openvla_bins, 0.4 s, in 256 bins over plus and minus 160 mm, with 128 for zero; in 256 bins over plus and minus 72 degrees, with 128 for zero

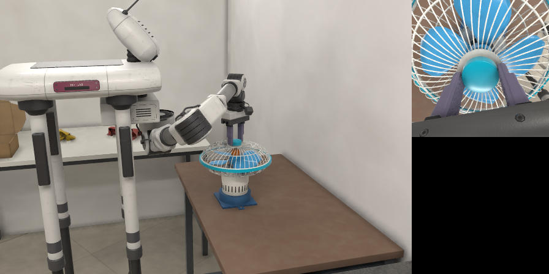R 114 12 1553, 1 96 29, -72 21 -66, 46. Base. Camera 710, -1 -96 -29

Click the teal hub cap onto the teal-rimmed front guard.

128 135 130 128 128 128 85 128 128 128
